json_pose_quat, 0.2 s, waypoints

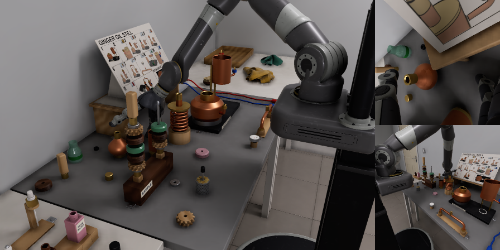R 701 67 868, 52 34 -79, -34 -76 -55, 152, tips 0 -93 176, 30 124 158, 0 90 178, -30 125 157. Base. Camera 17 1076 1477, 36 -82 -44, -91 -41 0
{"arm": {"position": [0.701, 0.067, 0.868], "rotation": [0.244, -0.913, 0.244, -0.219], "gripper": 0.152, "thumb": [0.000, -0.093, 0.176], "index": [0.030, 0.124, 0.158], "middle": [0.000, 0.090, 0.178], "ring": [-0.030, 0.125, 0.157]}, "base": [0.000, 0.000, 0.000]}

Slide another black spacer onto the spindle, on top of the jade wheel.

{"arm": {"position": [0.671, 0.088, 0.863], "rotation": [0.253, -0.918, 0.234, -0.197], "thumb": [0.000, -0.092, 0.176], "index": [0.030, 0.125, 0.157], "middle": [0.000, 0.091, 0.178], "ring": [-0.030, 0.124, 0.158]}}
